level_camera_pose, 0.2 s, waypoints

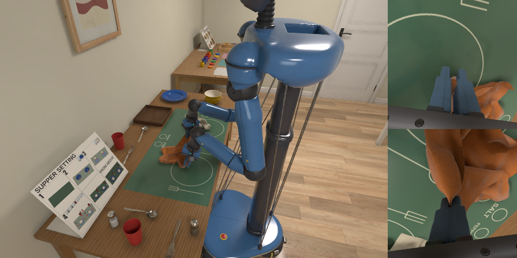R -41 836 1153, -18 98 4, -86 -14 -49, 3. L -43 870 934, -26 96 7, -93 -27 24, 11. Base. Camera 1719, 0 56 83, 100 1 0
R490709538482598504414486451003 L489718484474596507407473524011 B500500500

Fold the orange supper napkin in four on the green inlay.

R490705539476597505411480458000 L487712483471595508407470523006
